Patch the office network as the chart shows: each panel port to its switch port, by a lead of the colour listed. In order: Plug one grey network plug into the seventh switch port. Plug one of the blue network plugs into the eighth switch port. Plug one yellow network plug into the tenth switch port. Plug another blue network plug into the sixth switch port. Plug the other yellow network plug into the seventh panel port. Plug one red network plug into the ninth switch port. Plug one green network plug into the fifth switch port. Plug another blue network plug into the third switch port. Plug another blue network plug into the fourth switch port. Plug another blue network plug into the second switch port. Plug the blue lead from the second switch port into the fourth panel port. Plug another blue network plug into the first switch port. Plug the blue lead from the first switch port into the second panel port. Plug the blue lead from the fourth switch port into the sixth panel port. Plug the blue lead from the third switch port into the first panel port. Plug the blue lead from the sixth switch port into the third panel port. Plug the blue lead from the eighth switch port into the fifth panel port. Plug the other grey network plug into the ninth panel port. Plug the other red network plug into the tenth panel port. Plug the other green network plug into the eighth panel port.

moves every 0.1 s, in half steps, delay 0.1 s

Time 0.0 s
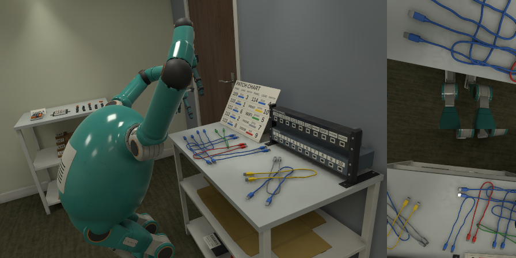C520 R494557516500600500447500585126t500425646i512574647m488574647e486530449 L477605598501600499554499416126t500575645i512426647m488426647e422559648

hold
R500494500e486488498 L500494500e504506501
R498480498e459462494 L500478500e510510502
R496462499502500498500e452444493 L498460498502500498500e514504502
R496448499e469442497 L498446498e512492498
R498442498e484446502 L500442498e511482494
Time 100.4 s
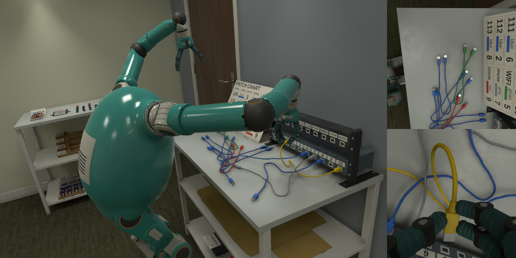C520 R588614498501599511428493569007t500488644i512512646m488511646e542563433 L491544623512598514594484532126t500575645i512426647m488426647e422520637

R570486510502548500500
R576496519500532498500
R564506523500516498500t500523488i500481491m500481491
R550510521t500526485i500478489m500478489
R528508512t500526486i500479490
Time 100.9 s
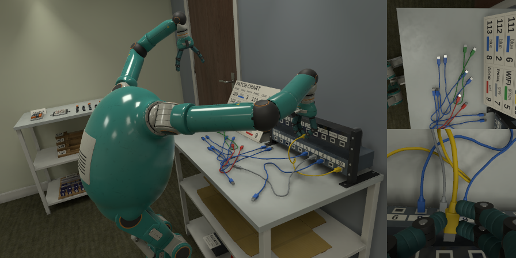C520 R605613502504599512449492586007t500488644i512512646m488511646e549568445 L492544623512598514594484532126t500575645i512426647m488426647e422520637

Rt500522489i500482492m500482492
hold
hold
R510502502500498498500
R519502505500496498500
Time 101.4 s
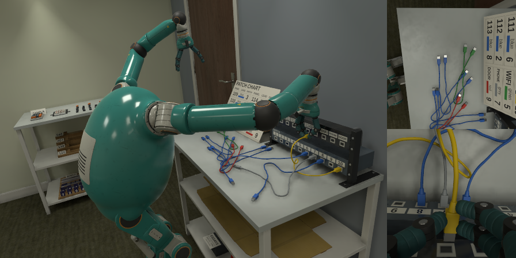C520 R607613503505599512448493585007t500488644i512512646m488511647e549569447 L491544622512598514594484531126t500575645i512426647m488426647e422520637

R519502507
R517500506
R519498507
R522498509
R520498509t500525487i500479490m500479490
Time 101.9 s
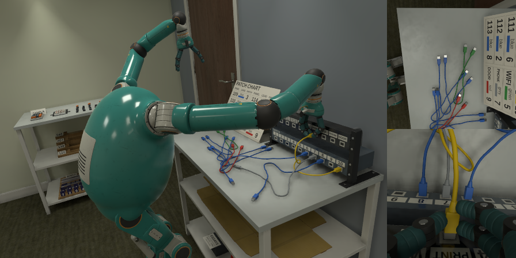C520 R611614504504599511447493584007t500488644i512512646m488511647e551569453 L491544622512598514594484531126t500575645i512426647m488426647e422520637

R517500507t500526485i500478489m500478489
R509500503t500519490i500483492m500484492
R498502498t500506497i500494497m500495497
R493500497t500497501i500502500m500503500
R493500497t500496501i500503500m500504500
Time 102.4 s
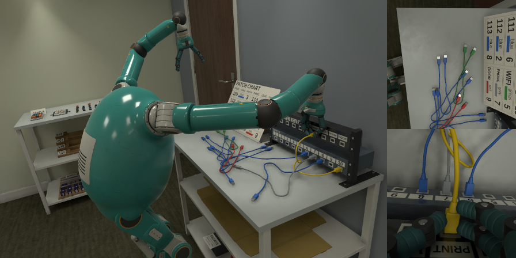C520 R612613505505599512447493584009t500486645i512513646m488512646e551569452 L492544623512598514594484532126t500575645i512426647m488426647e422520637

R493500497t500497501
R494500499t500498501
Rt500499500
hold
Rt500501500
Rt500505500i500496500m500495500
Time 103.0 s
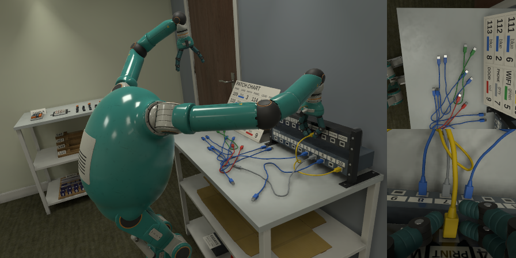C520 R611614504505599512447493584015t500483645i512515646m488515647e551569451 L491544623512598514594484532126t500575645i512426647m488426647e422520637

hold
Rt500503500i500496500m500495500
R500500500i500499500m500499500
Rt500514494i500490496m500489496
Rt500526486i500480491m500480490
Rt500534478i500474486m500473485
Rt500532479m500474486
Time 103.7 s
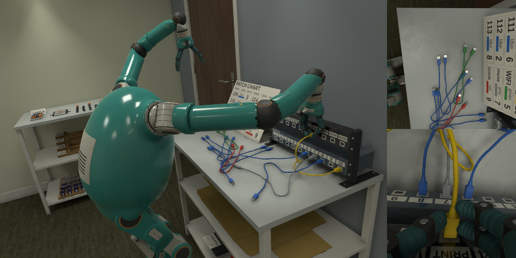C520 R611614504505599512447493585006t500488645i512511646m488511646e551569451 L492544623512598514594484532126t500575645i512426647m488426647e422520637

R507500503i500475487
R517500507
R522498511t500531480
R520500511
R513500508
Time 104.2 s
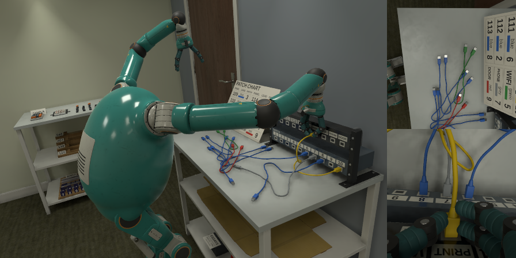C520 R612614504503599511447493585006t500489644i512511646m488512646e552570454 L491543622512598514594484531126t500575645i512426647m488426647e422520637

R503500504
R498500500e498492486
Re499492492
hold
hold
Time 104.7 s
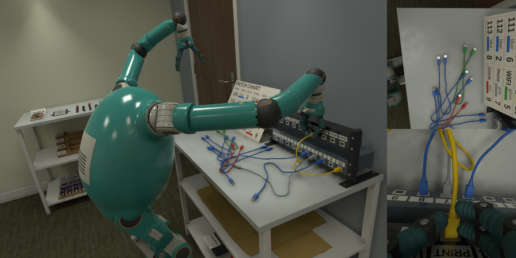C520 R611614504505599511447493585006t500489644i512511646m488511646e551569452 L491544623512598514594484532126t500575645i512426647m488426647e422521637

hold
Rt500528483i500478489m500477488
Rt500515492i500489495m500488494
Rt500498499i500503499m500502499
Rt500492501i500508501m500507500
Rt500491501i500508501m500508500
Rt500492501
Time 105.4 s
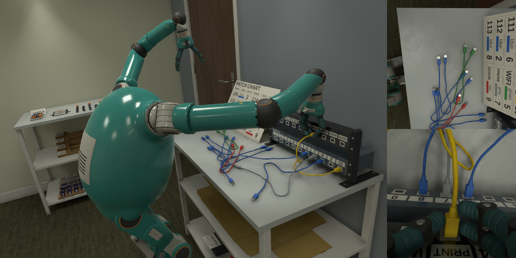C520 R611613504505599512447493585018t500482645i512517646m488517646e551569452 L491544623512598514594484532126t500575645i512426647m488426647e422521637

Rt500497500i500502500m500502500
hold
Rt500501500
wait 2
R489476496500494500500t500499500i500502500m500502500
R474452490498486500500
R449448485498472500500
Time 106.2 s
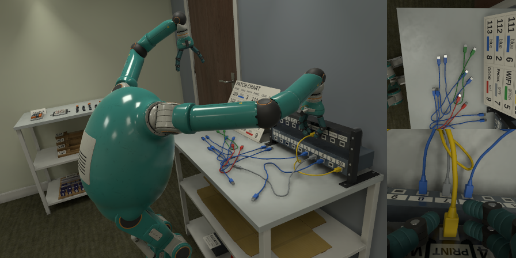C520 R610610504505599512444493583024t500479645i512520646m488520646e551566450 L492544623512598514594484532126t500575645i512426647m488426647e422521637

R425462487498456502500
R409478500496446503500
R397494516496442501500
R390504525496440501500
R389506529496440503500
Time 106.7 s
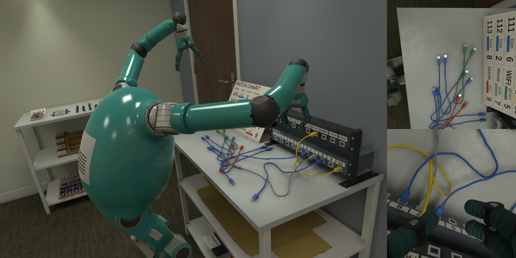C520 R587603505500600510414495551026t500478645i512521647m488521646e545563439 L492544623512598514594484532126t500575645i512426647m488426647e422521637

R387504529498438502500e492488489
R385508529498436500500
R385512529498436500500
R385522531496434501500
R399544527496430501500
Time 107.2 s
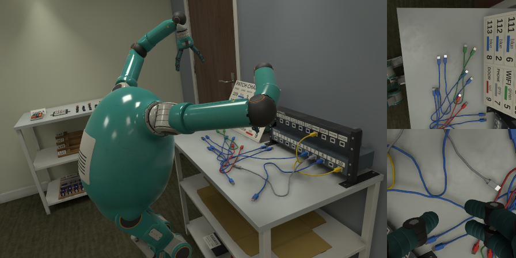C520 R556605513496600505400497494026t500478645i512521647m488521646e545562439 L491544623512598514594484532126t500575645i512426647m488426647e422520637

R416568523498428500500
R438588517500432500500
R455598513500438500500
R467598509500444500500e506548515
R471590506500450498500e504542514
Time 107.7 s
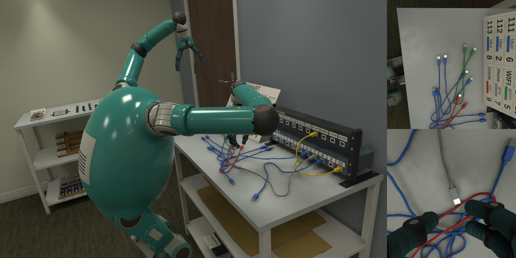C520 R538627518496600501423497437026t500478645i512521647m488521646e548575444 L491544623512598514594484531126t500575645i512426647m488426647e422520637

R483554505500470498500
R494518503
hold
hold
hold
hold
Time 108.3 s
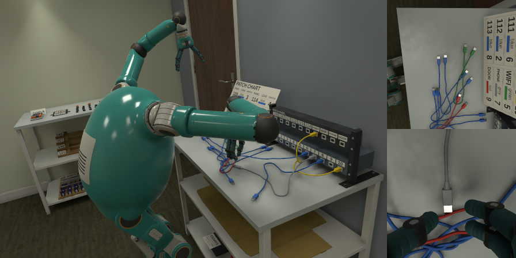C520 R535636519497600500435498424026t500478645i512521647m488521646e549578446 L491544623512598514594484531126t500575645i512426647m488426647e422520637

R506522501502500502500
R510544502505502503500
R510550502
R509542503
R504536501
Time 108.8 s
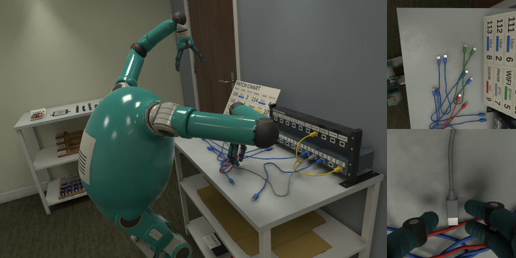C520 R537646519495600501435498424026t500478645i512521647m488521646e548583444 L492544623512598514594484532126t500575645i512426647m488426647e422520637

R500530502
R500516500
R500506500
Rt500504500i500495500m500496500
R500504498500500502500i500496500
Ri500496500m500496500
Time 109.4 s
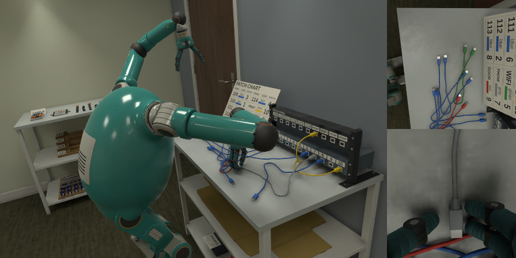C520 R537649520496600502435499424023t500480645i512520646m488520646e548585444 L491544623512598514594484532126t500575645i512426647m488426647e422520637

Rt500504500i500496500m500496500
Ri500496500m500496500
Rt500504500i500496500m500496500
Ri500496500m500496500
Rt500504500i500496500m500496500
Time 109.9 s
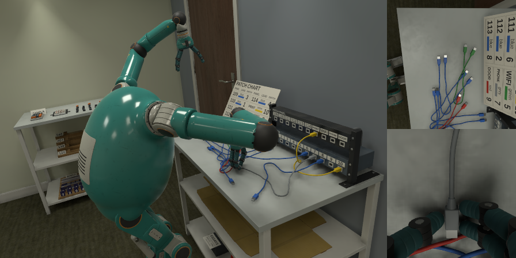C520 R537649520495600502435499424013t500485645i512515646m488514646e548585444 L491544623512598514594484532126t500575645i512426647m488426647e422520637

Rt500499500i500501500m500499500
Rt500511495i500492497m500491496
Rt500523488i500482492m500482491
Rt500531481i500475488m500476487
Rt500529482
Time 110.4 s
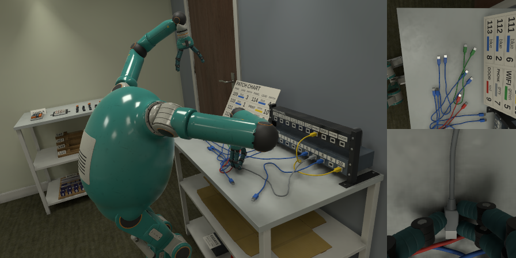C520 R537649519495600502435498424008t500488644i512513645m488512646e548585444 L491544623512598514594484531126t500575645i512426647m488426647e422520637

Rm500476488
Rt500528483
hold
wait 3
R501476496500522500500
R506452487500546500500
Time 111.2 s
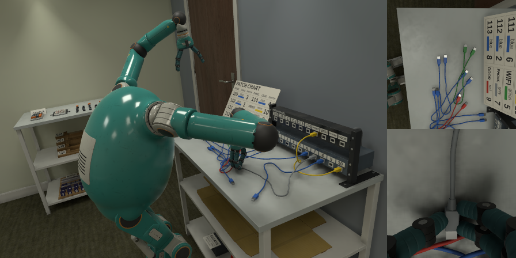C520 R537649519495600502433498426007t500488643i512513646m488512646e548585444 L491544623512598514594484532126t500575645i512426647m488426647e422520637

R515452465500558498500
R522464444498562500500
R528474431498562500500
R531478425500562500500
R531480425500562500500
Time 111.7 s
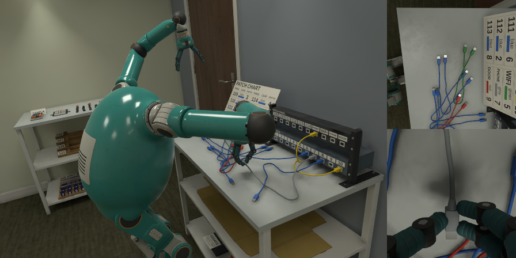C520 R544638504498600504403499477007t500488643i512513646m488512646e539568428 L492544623512598514594484532126t500575645i512426647m488426647e422520637

R533480426498564500500
R536484432498564502500
R541488435498564502500
R545494437498562500500
R547498438500562500500
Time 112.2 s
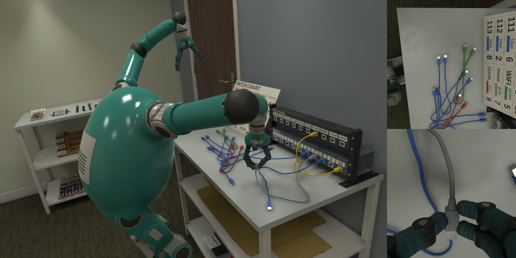C520 R553634487499600504405498531007t500488643i512513646m488512646e528551420 L491544623512598514594484532126t500575645i512426647m488426647e422520637

R552502442500562500500
R556506445498562500500
R559512449498562500500
R563516450498562500500
R564520452498562500500
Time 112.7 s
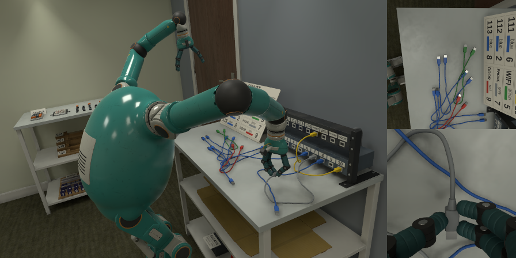C520 R570636470501600503443498582007t500488643i512513646m488512646e524545419 L491544623512598514594484532126t500575645i512426647m488426647e422520637

R566520456498562500500
R565520460500560500500t500527484i500475487m500475487
R561520462500556500500
R551524466498546498500
R542530471498538498500
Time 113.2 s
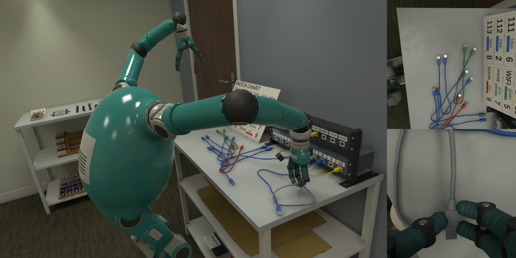C520 R586642459502600502493498600007t500488643i512513646m488512646e528553419 L491544623512598514594484531126t500575645i512426647m488426647e422520637

R526534484500524500500
R509534495
R502524500
hold
Rt500528483i500476488m500476488
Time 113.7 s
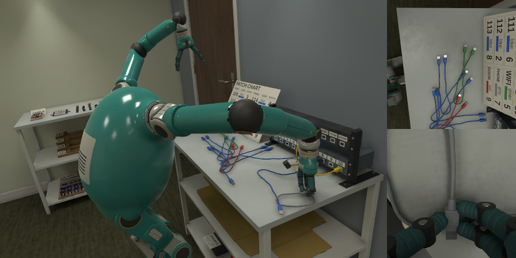C520 R589648457502600502504498600007t500488643i512513646m488512646e530559420 L491544623512598514594484532126t500575645i512426647m488426647e422520637

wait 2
Rt500520489i500483492m500484492
Rt500504498i500497498m500498498
Rt500491502i500507501m500508501
R500502500500500500500t500490502i500508501m500509501
Rt500489502i500508501m500510501
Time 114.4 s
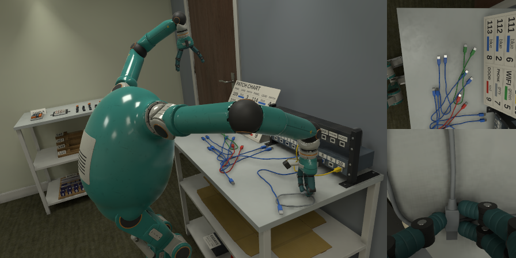C520 R589648456503600502504498600015t500484644i512517646m488515645e530558420 L491544623512598514594484532126t500575645i512426647m488426647e422520637

Rt500495501i500504501m500509502
Rt500499500i500501500m500508502
R500498500t500501500i500499500m500507502
R502480500
R504458501
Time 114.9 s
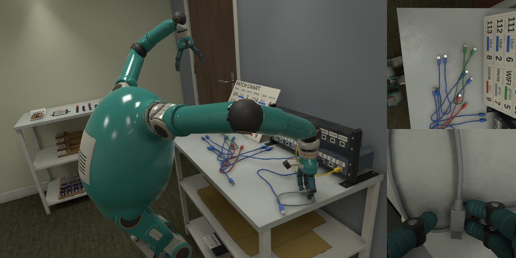C520 R589648456502600502504498600028t500477646i512522647m488523647e530558420 L491544623512598514594484532126t500575645i512426647m488426647e422520637

R506440499m500498500
R506440499m500496499
R506462499
R502488500
hold
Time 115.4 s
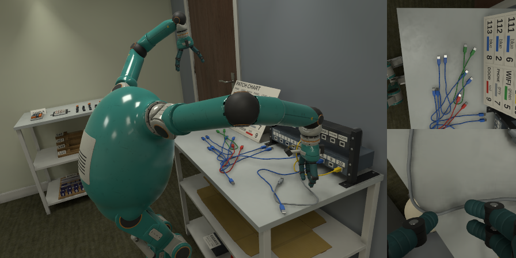C520 R591636456503600502504498600027t500478646i512521647m488522647e528553419 L491544623512598514594484532126t500575645i512426647m488426647e422520637

Rm500499500
hold
R500496502
R497476509500494500500
R494454517500488500500
